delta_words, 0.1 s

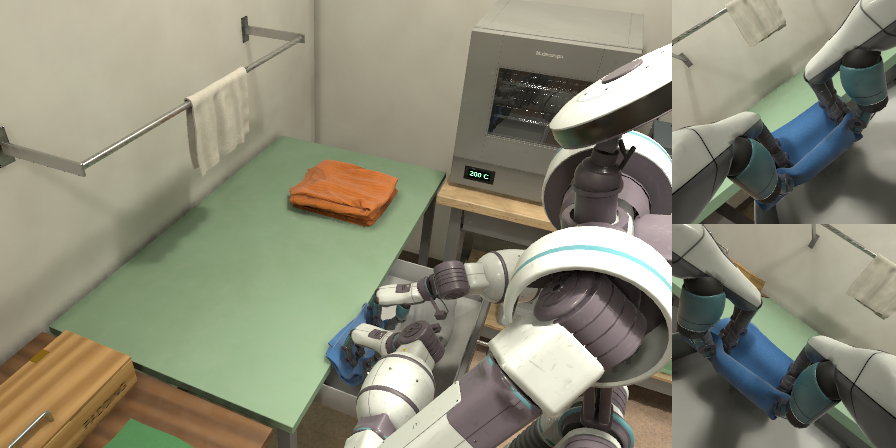R 142 1139 1149, -26 96 7, -93 -27 25, 4, tips 23 40 154, 28 65 156, 6 64 155. L 81 1141 1018, -21 97 15, 79 26 -56, 4, tips 20 -41 153, 31 -65 156, 5 -66 154. Base. Camera 1938, 1 57 82, 100 -1 0

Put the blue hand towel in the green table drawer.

R right 21 down 27 near 9 tipright 1 close 4t502532488i500477490m501490495 L right 20 down 27 near 10 tipnear 1 tipright 1 close 4t505469488i497522490m501509496 B500500500
